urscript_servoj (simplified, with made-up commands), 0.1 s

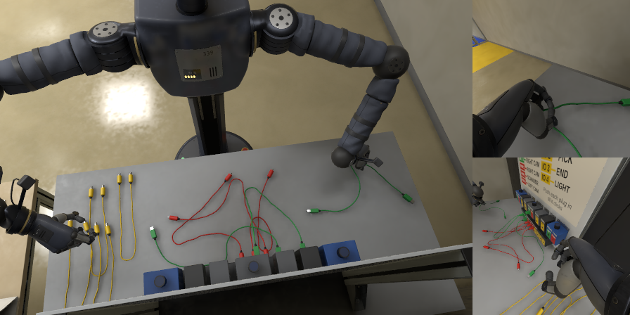R joints 99 76 -107 88 136 -62 -31, 491 -351 294, -29 37 -88, 78 62 0, 14, tips 17 26 106, 18 68 107, 6 43 74, -10 40 66, -22 40 59. L joints 75 70 -127 98 52 -83 -157, 340 568 48, 28 39 -88, 81 -58 0, 0, tips 17 -38 107, 20 -49 107, 6 -45 63, -10 -43 56, -22 -41 51. Torso joints 852. Base. Camera 709 10 1108, -40 7 -91, 15 99 1
right: servoj([1.7290, 1.3237, -1.8667, 1.5355, 2.3665, -1.0890, -0.5482])
right: rq_move(217)
right: set_thumb([0.017, 0.026, 0.106])
right: set_index([0.018, 0.068, 0.107])
right: set_middle([0.006, 0.043, 0.074])
right: set_ring([-0.010, 0.040, 0.066])
right: set_little([-0.022, 0.040, 0.059])
left: servoj([1.3164, 1.2179, -2.2120, 1.7143, 0.9023, -1.4536, -2.7414])
left: rq_move(255)
left: set_thumb([0.017, -0.038, 0.107])
left: set_index([0.020, -0.049, 0.107])
left: set_middle([0.006, -0.045, 0.063])
left: set_ring([-0.010, -0.043, 0.056])
left: set_little([-0.022, -0.041, 0.051])
set_torso([0.852])
set_base([0.000, 0.000, 0.0000])

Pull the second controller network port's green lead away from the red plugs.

right: servoj([1.7274, 1.3212, -1.8671, 1.5314, 2.3681, -1.0892, -0.5501])
right: rq_move(216)
right: set_index([0.017, 0.068, 0.107])
right: set_little([-0.021, 0.040, 0.059])
left: servoj([1.2482, 1.2174, -2.2401, 1.7132, 0.8317, -1.3820, -2.7115])
left: set_thumb([0.019, -0.047, 0.102])
left: set_index([0.021, -0.042, 0.103])
left: set_middle([0.006, -0.045, 0.064])
left: set_ring([-0.010, -0.044, 0.056])
left: set_little([-0.021, -0.041, 0.051])
set_base([0.000, 0.000, 0.0004])
